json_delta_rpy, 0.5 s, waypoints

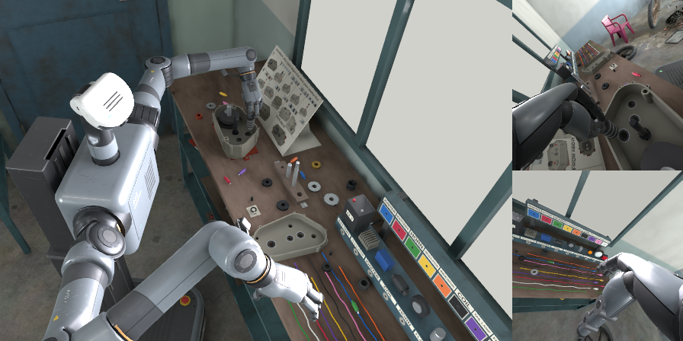R 516 -299 450, 0 0 -100, 100 0 0, 96, tips 17 -13 122, 29 106 123, 6 107 125, -18 107 121. L 363 620 152, 3 -4 -100, -49 87 -4, 2, tips 16 -37 123, 24 -52 124, 6 -58 125, -14 -43 56. Base. Camera 451 -707 1303, -2 66 -75, 99 9 5

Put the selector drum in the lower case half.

{"right": {"position": {"x": 0.5, "y": -0.8, "z": -0.4}}, "left": {"position": {"x": -5.2, "y": -0.3, "z": -15.0}, "rotation": {"roll": 0.1, "pitch": 0.2, "yaw": -0.5}, "grip": 0.00, "thumb": {"thumb_x": 3.4, "thumb_y": -22.5, "thumb_z": -9.0}, "index": {"index_x": -0.9, "index_y": 9.3, "index_z": -4.8}, "middle": {"middle_x": 0.0, "middle_y": 13.1, "middle_z": -6.3}, "ring": {"ring_x": 0.1, "ring_y": 0.0, "ring_z": -0.1}}}
